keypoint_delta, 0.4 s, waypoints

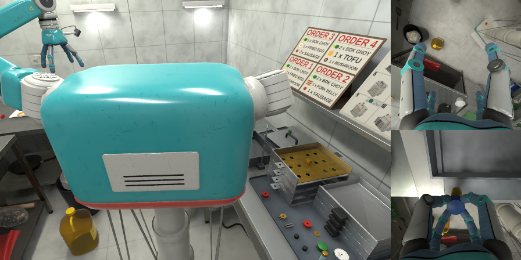R 124 670 1022, 1 100 1, -50 1 -86, 27, tips 0 -20 122, 20 0 122, 0 20 122, -20 0 122. L -520 210 860, 0 100 0, 100 0 2, 126, tips 0 73 123, 73 0 123, 0 -73 123, -73 0 123. Base. Camera 746, -1 52 86, 100 2 0

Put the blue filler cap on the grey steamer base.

R506507501493500488508499513t500513493i479500489m500479489r521500489 L500500500 B500500500
